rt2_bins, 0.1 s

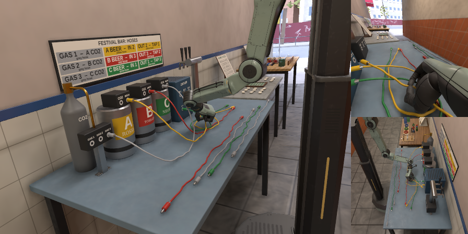R 440 -279 830, 32 -44 -84, -81 -59 0, 0, tips 22 48 127, 25 63 130, 8 52 86, -14 49 77. Base. Camera 130 1064 1309, 32 -90 -31, -95 -31 -9

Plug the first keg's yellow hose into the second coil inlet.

0 128 128 128 128 128 128 254 128 128 128 128 128 128 128 128 127 128 128 127 128 128 128
